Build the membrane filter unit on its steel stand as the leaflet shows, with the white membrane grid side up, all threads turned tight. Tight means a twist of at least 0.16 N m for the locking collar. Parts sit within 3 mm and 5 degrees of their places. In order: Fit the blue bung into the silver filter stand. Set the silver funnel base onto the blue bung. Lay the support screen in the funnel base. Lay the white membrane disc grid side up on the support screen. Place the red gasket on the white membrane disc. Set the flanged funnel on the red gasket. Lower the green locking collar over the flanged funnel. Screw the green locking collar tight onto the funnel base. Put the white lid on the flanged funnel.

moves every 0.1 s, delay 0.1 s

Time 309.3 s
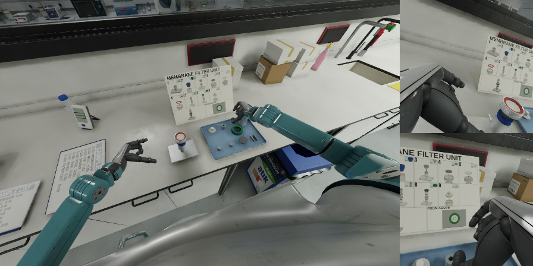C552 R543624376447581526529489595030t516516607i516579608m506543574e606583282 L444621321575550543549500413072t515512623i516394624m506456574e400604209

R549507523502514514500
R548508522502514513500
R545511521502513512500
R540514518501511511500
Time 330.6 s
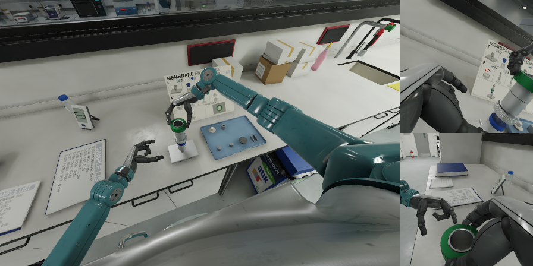C552 R475607344484578439403499525062t516508624i521585626m504585625e555572318 L451627325578533552555502416050t515498624i516410625m506456574e410609210

R500520501 L522520515510494486500t500488500i500512500
R499520501 L525519517509494487500t500490500i500505500
R499519500 L526515520508495489500t500498500i500503500
R500517500t500517499 L525509519505497494500t500498500
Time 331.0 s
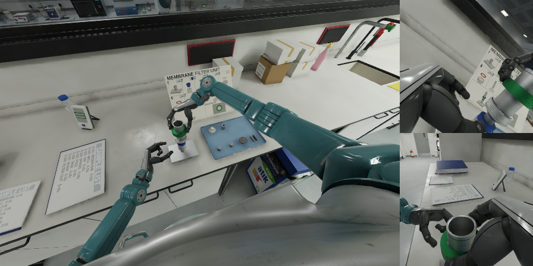C552 R475615345484578439403499525062t516508624i521585626m504585625e553575317 L460635332578509562563501422027t515483624i516425625m506456574e421612217

R501515500 L521504517t500501500i499500500
R500511499 L517501514t500491499i500509499m500500499
R499507500 L513500512t500498500i500501500m500501500
R499506500 L510500509t500492499i500507499m500500499
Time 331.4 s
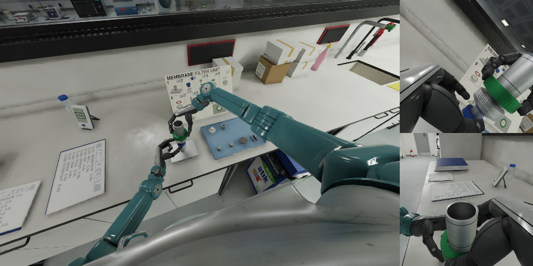C552 R475622344484578439403499525062t516508624i521585626m504585625e551577316 L469637339576502565565501424024t515481624i515427625m506456574e429613227

R500506500 L508500507t500502500i500496500m500500501
R500507500 L505500504
R500506500 Li500496501
hold
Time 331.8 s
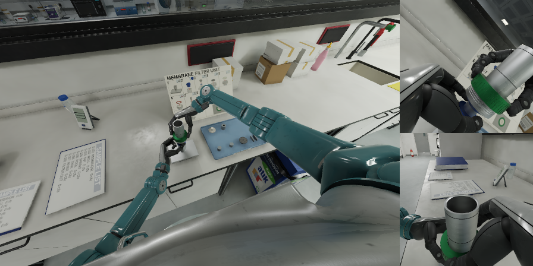C552 R474624344484578439403499525062t516508624i521585626m504585625e550577315 L473637342576502565565501424021t515478624i516428625m506457574e432612230

R500501500
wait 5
Li500501500
Rt499516499 Lt500496500i500505500
hold
Rt499515499i500492499m500494499 Lt500496500i500505500
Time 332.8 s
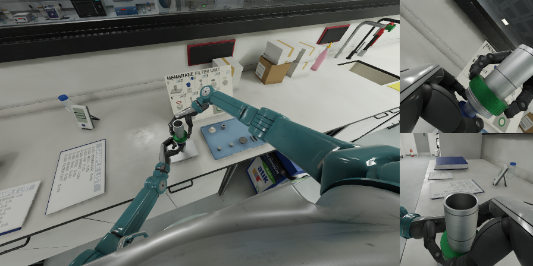C552 R474625345484578439403499525062t516508624i521585626m504585625e549578315 L473637342576502565565501424022t515479624i516428626m506457575e432612230

Lt500497501i500506500
Lt500497501
Ri499492500 Lt500496500i500506500
Lt500494500i500501500
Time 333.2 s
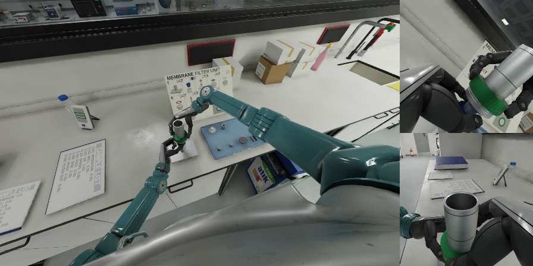C552 R475625345484578439403499525062t515508624i522585625m504585625e549578315 L473637342576502565565501424014t515474625i516434626m506457575e433612230

Lt500494499i500500499
Lt500499500i500503499
Lt500496499i501510498m500500499
Lt501492498i502515497m500500497
Lt501490497i502515496
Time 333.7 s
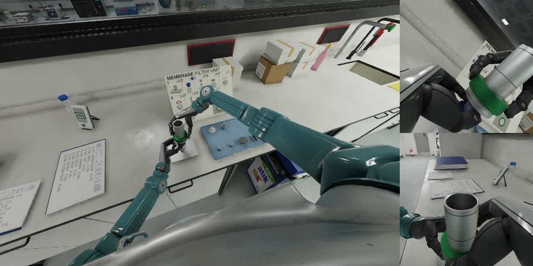C552 R475625345484578439403499525062t515508624i521585625m504585625e549578315 L473637342576502565565501424010t515471625i515435626m506456575e432612230

R501501500500505500500 Lt501491497i502512496m500500497
R501502500500514500500e528509495 Lt501490497i502513496m500500497
R503503499500525500500 Lt501488497i502514496m500500497
R505503499500534500500 Li502515496m500500497
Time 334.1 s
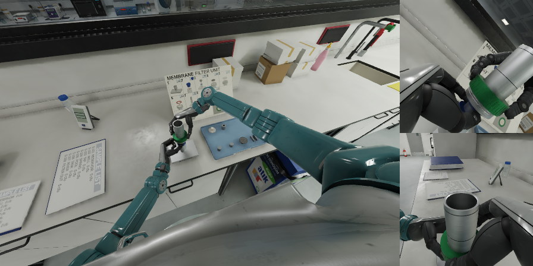C552 R475625345479578441406500533062t516508624i521585625m504585625e555579314 L473637342576502565565500424009t515470624i516436626m506456571e433612230

R505503498500537500500 Lt501488497m500500497
R504503497500536500500 Lm500500497
R503503496500534500500 Lm500500497
R503503495499532501500
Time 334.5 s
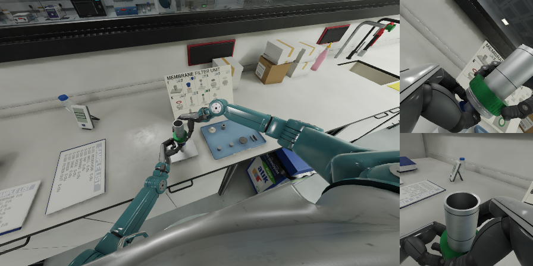C552 R475625345454578458433500574062t516508624i521585625m505585625e574583308 L473637343576502565565500424008t515469624i516436626m506456567e432612230

R502502495499532501500 Li502515495m500500497
R501503495500534500500 Lt501495498i501509497m500499498
R501503495500538500500 Lt501496499i501508498
R501503495500541500500 Lm500500501
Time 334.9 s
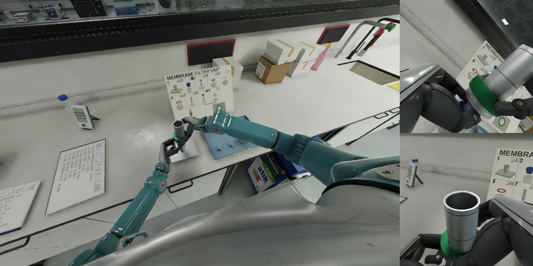C552 R475625344439578484473500596062t515508624i521585625m504585625e578592298 L473637342576502565565501424009t515470624i515436626m507456564e432612230

R500502496500542500500
R499502496500542500500
R499502496500543500500e444520470
R498502495500543499500e440511476
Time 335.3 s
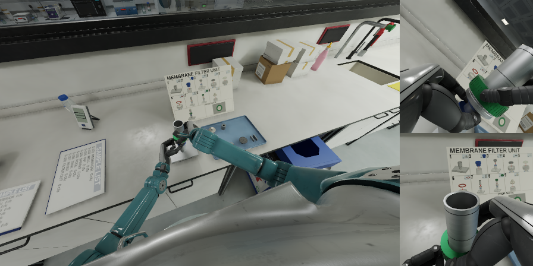C552 R475625343440577520531500595062t515508624i521585625m504585625e562607282 L473637342576502565565501424010t515471624i515436626m507456564e432612230

R497502496500542499500e439502483
R497502496499537500500e448494496
R498502497500529500500e463489509
R499502498500519499500e478490512
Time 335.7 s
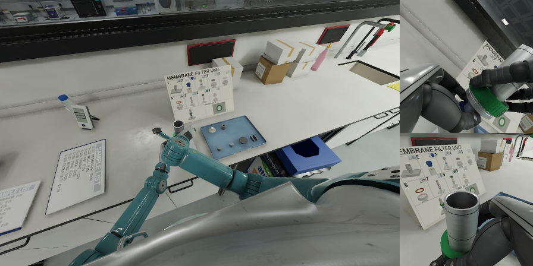C552 R475625343461578549578500562062t515508624i521585625m504585625e539609276 L473637342576502565565501424010t515471624i516436626m507456564e433612230

R500502499500509499500
R500502499499503500500
hold
hold
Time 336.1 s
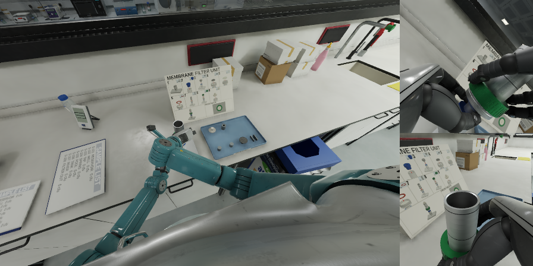C552 R475625343470577556588499548062t515508624i521585625m504585625e533606279 L473637342576502565565501424010t515471624i516437626m507456564e432612230

R500501500t499507500i500496500m500497500
Rt499500500i500499500m500499500e503498506
Rt500499500i500501500m500501500
R501501500500498500500t500498500i500502500m500502500e506498508
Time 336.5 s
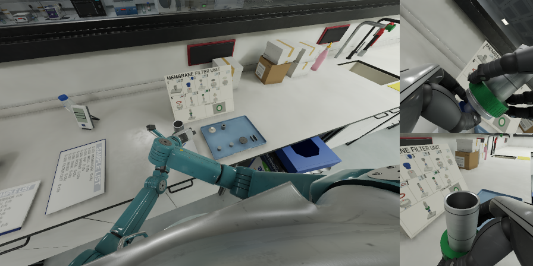C552 R475625343470578556588500548064t515507624i522586625m504586625e533606280 L473637342576502565565501424010t515471624i516437626m507456564e432612230

R501500501500490500500t500498500i500502500m500502500e517501508
R502499502500481500500t500497500i500503500m500503500
R504500503500469500500t500495500i500504500m500504500
R504501505500459501500t500497500m500504500
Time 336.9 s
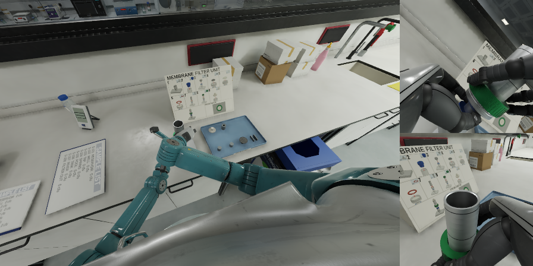C552 R475625343460578548577500564070t515504624i522589625m504589625e540606283 L473637342576502565565500424010t515471624i516437626m507456564e433612230

R503500505500454501500i499502500
R502499505500453501500
R501499505500452501500e557468529
R500499505500453501500e547460534
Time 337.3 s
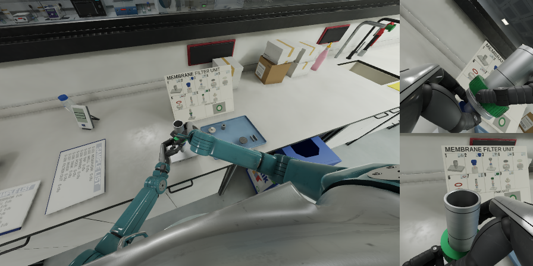C552 R475626343439578513521500598075t515502624i521592625m504592625e565602289 L473637342576502565565501424010t515471624i516437626m507456564e432612230

R501498505500459501500e532458534
R500498505499466501500
R500498505499469501500
R500499505499471501500
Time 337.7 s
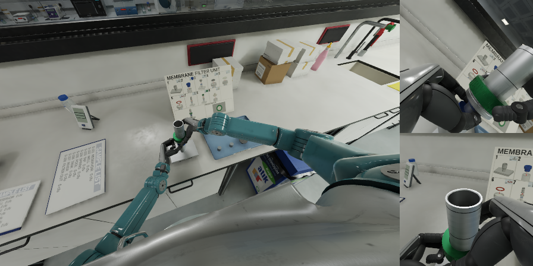C552 R475626343441578478465500594075t515502624i521592625m504592625e580586303 L473637342576502565565501424010t515471624i516437626m507456564e432612230

R500499506500474501500e491473522
R499499506500475500500e485487514
R497499505500473500500e475502508
R495498504500467500500e460509506
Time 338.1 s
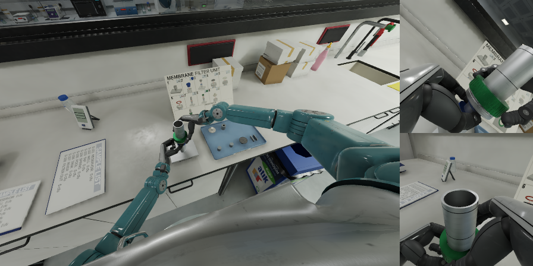C552 R475626344454577457432501574075t515502624i521592625m504592625e577575312 L473637342576502565565501424010t515471624i516437626m507456564e432612230

R495499502499462501500e446504509
R495499500499466502500
R497499500500474501500
R499499500501485500500 Lt502494498i501507498m500500501
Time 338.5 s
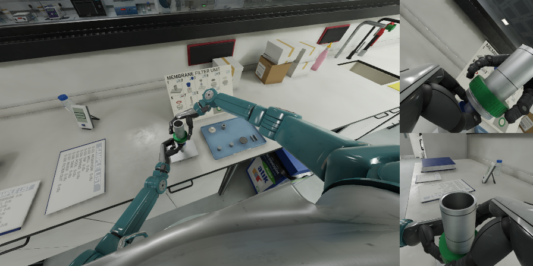C552 R474625344478576439406500533075t515502624i521592625m504592625e557577315 L473637342576502565565500424010t515471624i516437626m507456564e433612229

hold
hold
hold
Rt500503500i500498500m500497500
Rt500505500i500495500m500495500
